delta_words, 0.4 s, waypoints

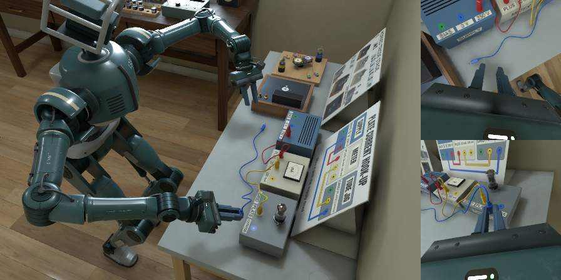R 62 856 586, 89 42 18, 20 0 -98, 11. L 140 816 1061, 21 89 -39, -89 1 -46, 26. Base. Camera 964, -1 69 72, 100 2 0

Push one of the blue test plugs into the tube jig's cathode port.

R right 31 down 7 near 15 tipaway 0 close 11 L right 0 tipaway 0 B499500500
